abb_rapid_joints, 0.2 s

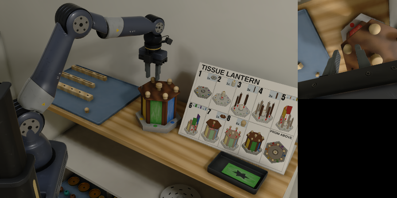R joints 54 42 57 0 81 -18, 386 -444 181, 0 0 -100, -59 -81 0, 36. Torso joints 422. Base. Camera -862 -384 842, 85 -3 -53, -3 -100 1
MoveAbsJ [53.8,42.1,57.1,0.1,80.5,-17.7], vmax, fine, tool0;
g_MoveTo 35.9;
Set_torso [421.9];
Set_base [0.0,0.0,0.0];

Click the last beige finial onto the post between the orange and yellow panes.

MoveAbsJ [51.9,37.1,61.4,-0.1,80.7,-15.7], vmax, fine, tool0;
g_MoveTo 38.9;
